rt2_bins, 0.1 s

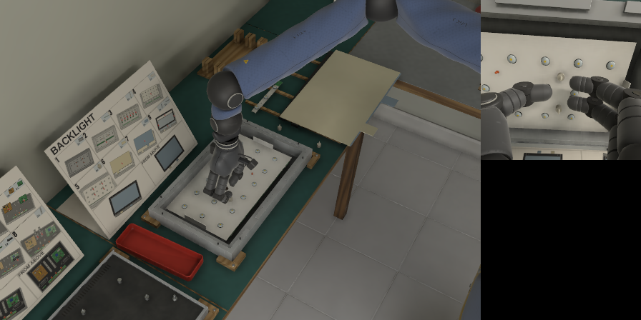R 822 -63 62, 0 0 -100, 0 100 0, 21, tips 0 -23 158, 15 21 160, -15 20 160. Base. Camera 235 790 1304, 37 -57 -74, -84 -54 0

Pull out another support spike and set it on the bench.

0 128 128 124 128 128 128 219 128 128 128 128 128 128 128 128 128 128 128 128
